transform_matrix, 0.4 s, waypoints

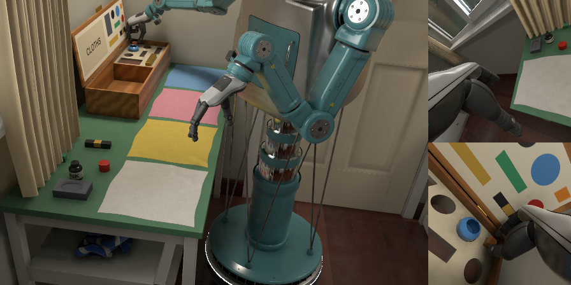R 80 -841 828, -3 -20 -98, 70 -71 13, 10, tips 15 29 124, 15 65 125, 7 44 63. L 431 116 949, 0 0 -100, -100 0 0, 96, tips 15 12 123, 21 -106 124, 4 -106 125. Base. Camera 1072 846 1493, -57 -64 -52, -77 63 7
right matrix: 0.717 0.697 -0.027 0.080 0.679 -0.706 -0.203 -0.841 -0.160 0.127 -0.979 0.828; gripper: 0.010; thumb: 0.015 0.029 0.124; index: 0.015 0.065 0.125; middle: 0.007 0.044 0.063
left matrix: 0.000 -1.000 0.000 0.431 -1.000 0.000 0.000 0.116 0.000 0.000 -1.000 0.949; gripper: 0.096; thumb: 0.015 0.012 0.123; index: 0.021 -0.106 0.124; middle: 0.004 -0.106 0.125
base: 0.000 0.000 0.000

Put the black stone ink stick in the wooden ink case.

right matrix: 0.717 0.697 -0.028 0.080 0.679 -0.706 -0.202 -0.841 -0.161 0.126 -0.979 0.836; gripper: 0.012; thumb: 0.015 0.028 0.124; index: 0.015 0.066 0.125; middle: 0.007 0.044 0.072
